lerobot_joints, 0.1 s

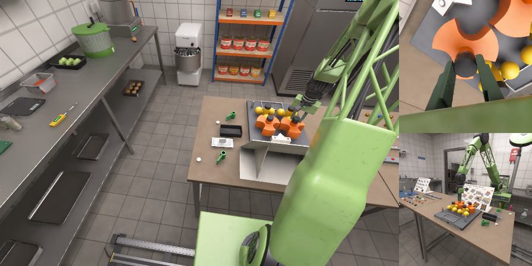R joints 20 37 117 0 26 -168, 719 -237 123, 0 0 -100, 53 85 0, 35. Torso joints 715. Base. Camera 16 205 772, 64 9 -77, 13 -99 0
{"j1.pos": 19.8, "j2.pos": 37.2, "j3.pos": 116.5, "j4.pos": 0.0, "j5.pos": 26.0, "j6.pos": -167.5, "grip.pos": 33, "t1.pos": 715.2, "forward.pos": 0.0, "left.pos": 0.0, "turn_left.pos": 0.0}

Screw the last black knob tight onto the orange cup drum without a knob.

{"j1.pos": 19.8, "j2.pos": 37.7, "j3.pos": 116.6, "j4.pos": 0.0, "j5.pos": 25.4, "j6.pos": -167.5, "grip.pos": 0, "t1.pos": 715.3, "forward.pos": 0.1, "left.pos": 0.0, "turn_left.pos": 0.0}
